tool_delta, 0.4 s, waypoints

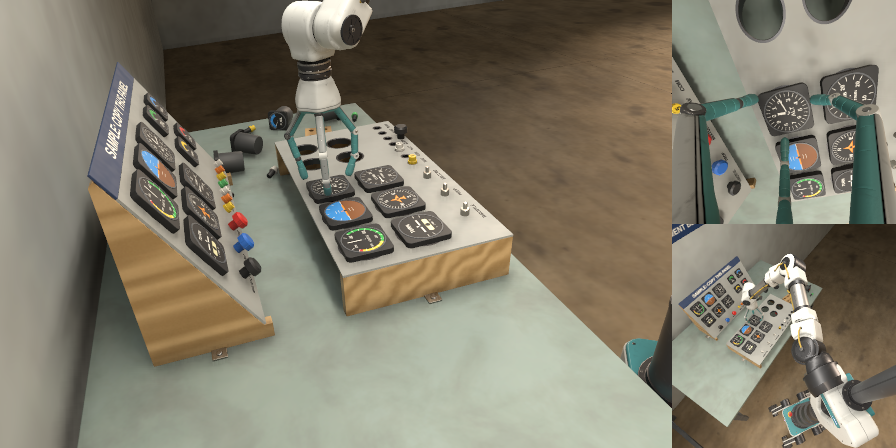R -57 478 943, 1 100 -2, 88 -2 -47, 88, tips 0 -50 198, 43 26 199, -43 27 200. Base. Camera 1392, -4 53 85, 100 8 0

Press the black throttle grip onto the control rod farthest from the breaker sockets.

R499501468500500500476t500513501i489491500m511491499 B500500500
